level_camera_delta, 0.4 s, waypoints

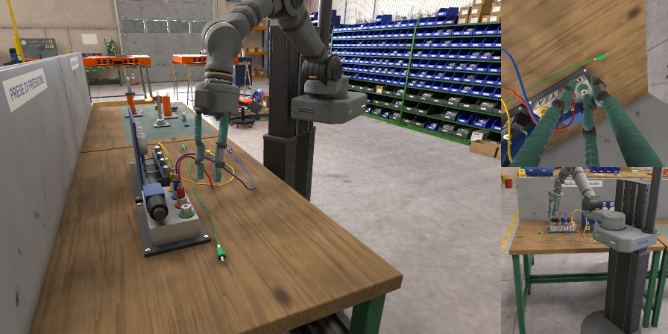R -91 277 667, -9 96 -26, 63 -14 -77, 35. Base. Camera 432, 0 36 93, 100 1 0

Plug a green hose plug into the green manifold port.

R513546477462524471501 B500500500
